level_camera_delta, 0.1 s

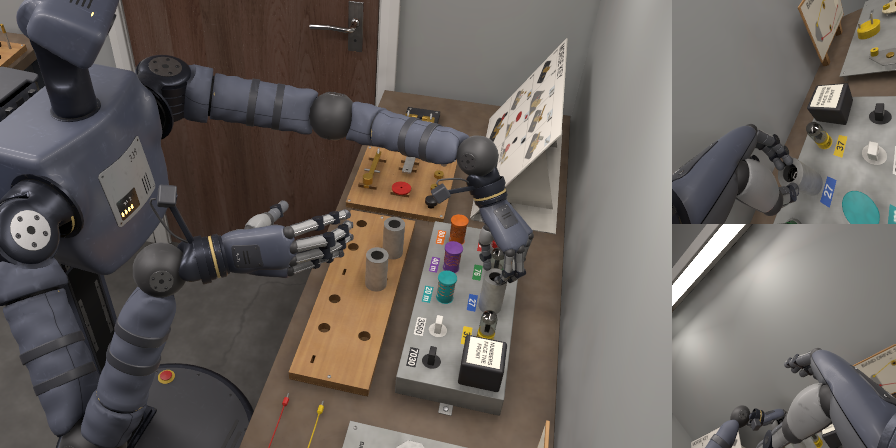R -36 685 782, 63 14 77, 77 -29 -57, 96, tips 15 -12 123, 21 106 124, 4 106 125, -13 107 122, -28 104 102. L 296 977 952, -1 100 -1, -58 0 81, 23, tips 15 -26 124, 23 -63 124, 6 -64 124, -10 -40 66, -22 -39 59. Base. Camera 1072, 0 67 74, 100 0 0

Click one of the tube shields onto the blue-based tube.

R506502499500500501500 L501500500503501502561t500524499i502457498m500461500r500500501l500500500 B500500500
